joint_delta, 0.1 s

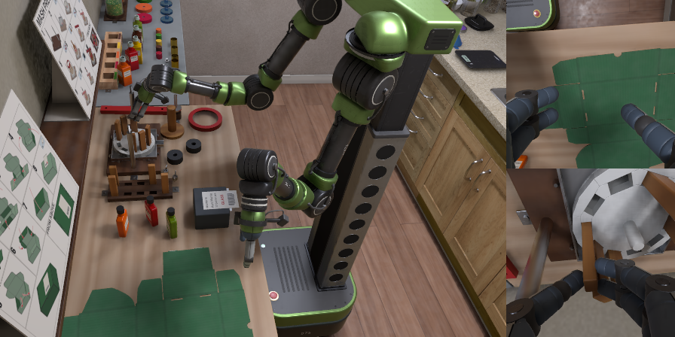R joints -3 20 88 -40 -83 -82, 694 -259 127, 49 3 -87, -2 100 3, 8, tips 0 -13 145, 12 12 146, -12 12 147. L joints 31 9 134 -31 -111 -150, 383 463 254, 2 0 -100, 16 99 1, 60, tips 0 38 145, 12 -39 147, -12 -39 147. Torso joints 687. Base. Camera 550 1103 1170, -17 -70 -69, -98 15 9

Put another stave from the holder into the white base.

R500501502501498498502t500498500i500502500m500502500 L394501465449495597479t500488500i500512500m500512500 B500500500
